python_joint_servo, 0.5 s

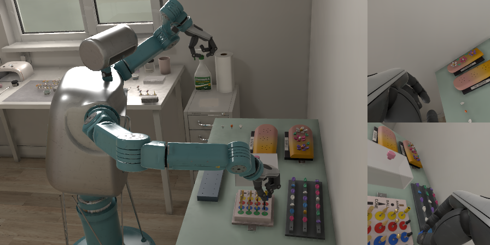R joints -41 111 47 68 133 -51 -45, 609 -500 85, 5 3 -100, 88 47 6, 0, tips 15 37 124, 16 56 126, 6 44 71. L joints 129 21 -60 96 78 -115 69, 515 83 336, 0 0 -100, -100 0 0, 7, tips 18 -31 106, 18 -63 108, 7 -43 74. Torso joints 150. Base. Camera 338 -1524 879, 4 89 -45, 99 -9 -9
right.servo_j([-0.711, 1.944, 0.820, 1.190, 2.318, -0.896, -0.783])
right.gripper.move(0.000)
right.move_thumb(0.015, 0.037, 0.124)
right.move_index(0.016, 0.056, 0.126)
right.move_middle(0.006, 0.044, 0.071)
left.servo_j([2.249, 0.368, -1.046, 1.682, 1.358, -2.011, 1.199])
left.gripper.move(0.007)
left.move_thumb(0.018, -0.031, 0.106)
left.move_index(0.018, -0.063, 0.108)
left.move_middle(0.007, -0.043, 0.074)
torso.move(0.150)
base.move(0.000, 0.000, 0.000)

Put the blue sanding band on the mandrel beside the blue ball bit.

right.servo_j([-0.702, 1.933, 0.811, 1.219, 2.300, -0.880, -0.766])
right.move_thumb(0.015, 0.040, 0.124)
right.move_index(0.016, 0.053, 0.125)
right.move_middle(0.006, 0.044, 0.072)
left.move_thumb(0.017, -0.030, 0.106)
left.move_middle(0.007, -0.043, 0.073)
